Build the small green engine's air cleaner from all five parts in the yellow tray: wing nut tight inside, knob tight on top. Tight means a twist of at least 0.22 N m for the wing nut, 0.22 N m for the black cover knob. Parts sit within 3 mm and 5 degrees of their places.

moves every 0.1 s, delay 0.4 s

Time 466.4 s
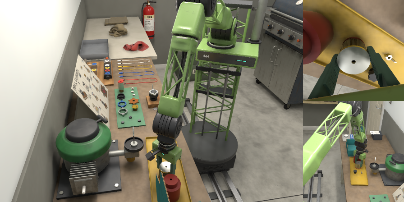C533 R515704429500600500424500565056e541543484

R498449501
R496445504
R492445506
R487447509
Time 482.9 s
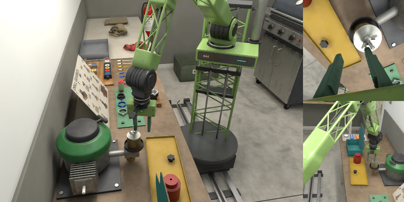C533 R491671454500600500401500513045e529514510

R486501495
R486501502
R487500509
R491500516
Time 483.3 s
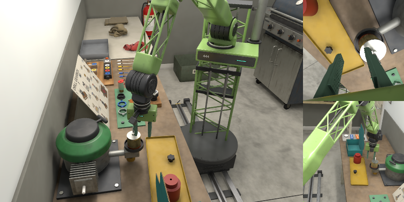C533 R490671446500600500401500513044e529517506

R496500520
R502500520
R508500518
R513500512
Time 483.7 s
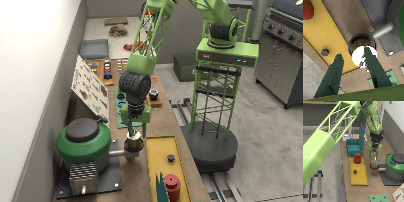C533 R485671446500600500401500513044e526519507

R515500505
R515500498
R513500491
R509500484
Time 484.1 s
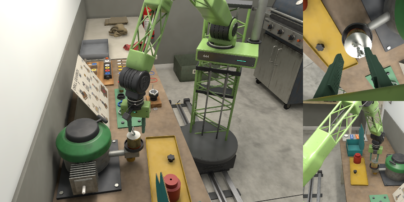C533 R485671454500600500401500513045e525515511

R503500481
R497500480
R492500482
R488501488
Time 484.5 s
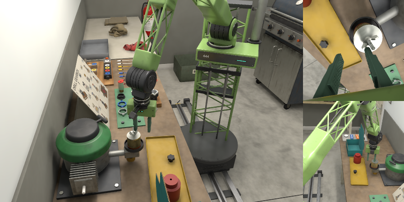C533 R491671454500600500401500513045e529514510

R485501495
R485500502
R487500509
R491500516
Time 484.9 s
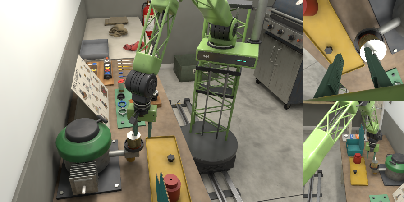C533 R491671446500600500401500513044e529517506

R496500520
R503499521
R508500518
R513500512
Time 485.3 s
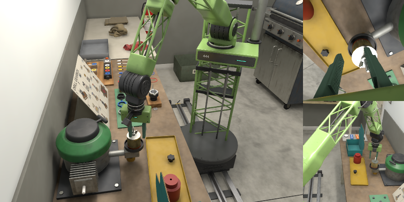C533 R485671446500600500401500513044e526519507

R514500505
R515500498
R513500490
R509500484
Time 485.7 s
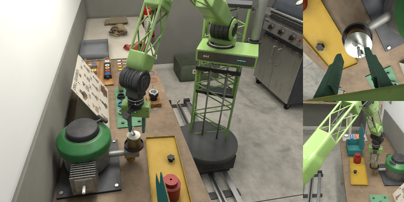C533 R485671454500600500401500513045e525515511

R503500481
R497500480
R492500481
R488501488
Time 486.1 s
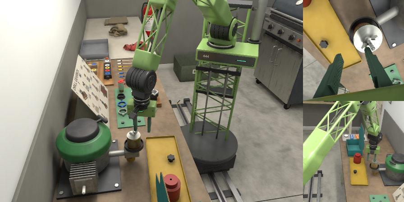C533 R491671454500600500401500513045e529514509

R485501495
R485500502
R487500509
R491500516
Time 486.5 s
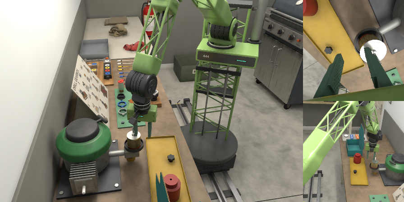C533 R490671446500600500401500513045e529518506

R493501517500497500497
R492503511500490500500
R492505505500484500488
R495507501500482500500
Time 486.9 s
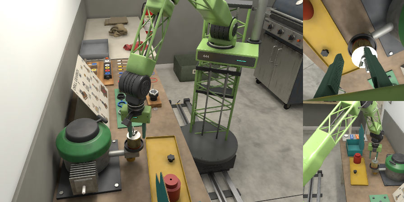C533 R485672445500600500401500513044e526519507

R498506500500484500500
R500503500500491500500
hold
hold
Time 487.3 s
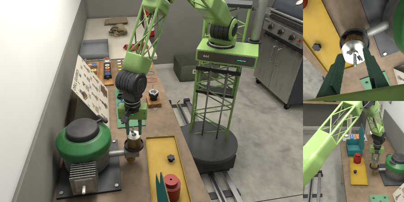C533 R482672451500600500400500503039e523519509

hold
R500500500500500501468
hold
R500500500
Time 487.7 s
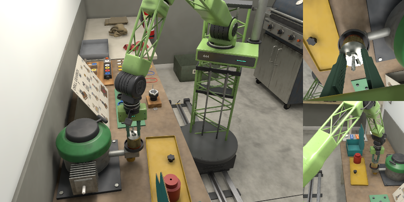C533 R481674451501600500401501485032e522520509

hold
hold
hold
R500500500500507499500
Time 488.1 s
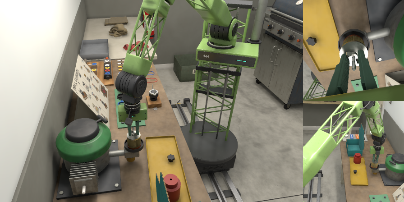C533 R481674451500600500401500485015e523520509

R500500500500522499500
R500500500500535500500
R500500500500541500500
R500500500500541500500
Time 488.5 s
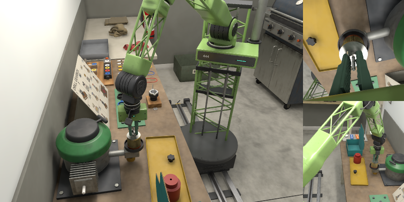C533 R481674451500600500401500486013e523520509

R500500500500541500500
R500500500500541500500
R500500500500541500500
R500500500500541500500
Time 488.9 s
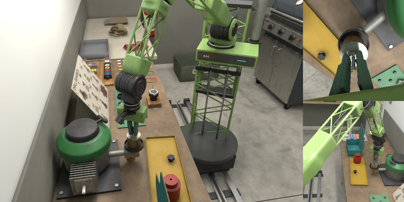C533 R481674451500600500407500537013e522520509

R500500500500542500500
R500500500500542500500
R500500500500541500500
R500500500500541500500
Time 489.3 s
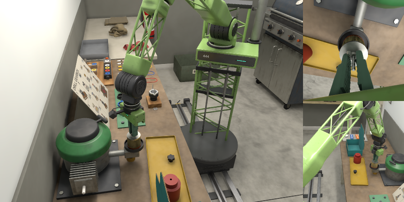C533 R481674451500600500445500584013e523520509

R500500500500541500500
R500500500500540500500
R500500500500536500500
R500500500500531500500
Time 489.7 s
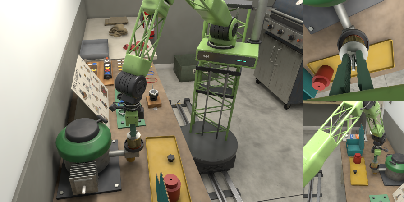C533 R481674451500600500504500600013e523520509

R500500500500525500500
R500500500500520500500
R500500500500513500500
R500500500500508500500
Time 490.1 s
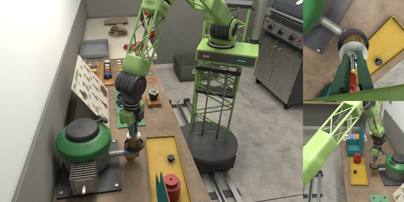C533 R481674451500600500555500583013e523520509

R500500500500506500500
R500500500500506500500
R500500500500507500500
R500500500500506500500
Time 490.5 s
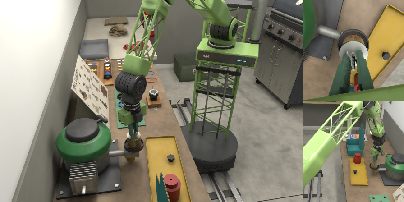C533 R481674451500600500572500569014e523520509

hold
hold
R500500500500503500512
hold
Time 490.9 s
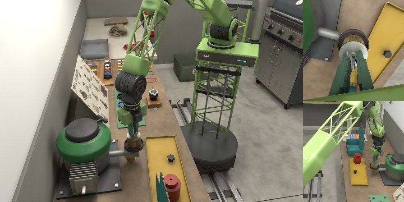C533 R481674451500600500576500565014e523520509

hold
hold
R500497500
R500490500
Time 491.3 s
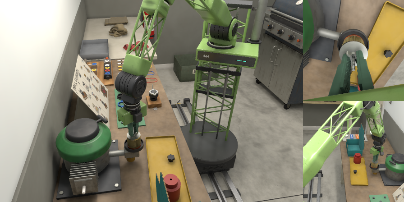C533 R481674451500600500577500564017e523520509

R501480499500499500500
R502469497500498500500
R506467493500495500505
R511474487500490500500
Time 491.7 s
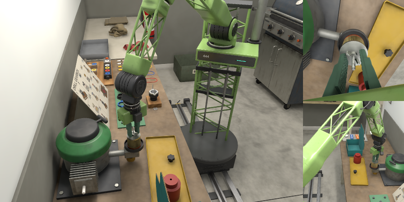C533 R481674451500600500578500562026e523520509

R515486482500485500509
R517497479500483500500
R518504478500482500505
R518508477500482500500
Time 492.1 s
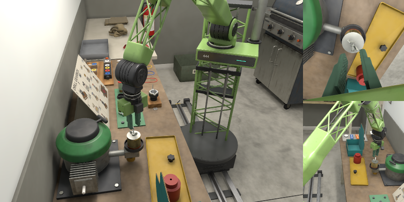C533 R483661449500600500574500567030e526513512

R518511477500482500504
R518512478500482500500
R519511478500482500505
R518511478500482500500
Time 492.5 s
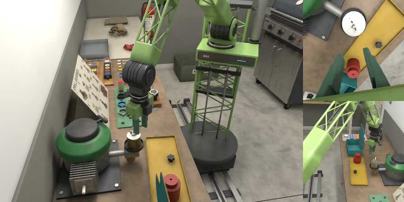C533 R490660439500600500555500584041e532513508

R518512478500482500505
R518512477500482500500
R519513478500482500504
R519514478500482500500
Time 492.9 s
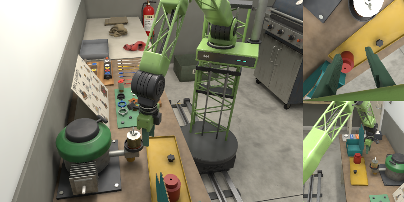C533 R498665430500600500530500595049e537518501

R518515478500482500505
R518516478499482499500
R518520478499483499504
R517523479500483500500
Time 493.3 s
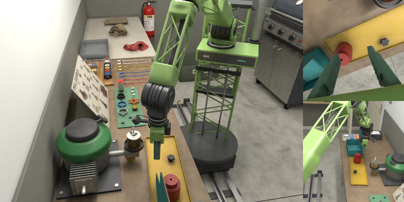C533 R506670420500600501503499600058e542524494

R516526482500485500500
R509523488499491500500
R504516495499496500500
R502507498
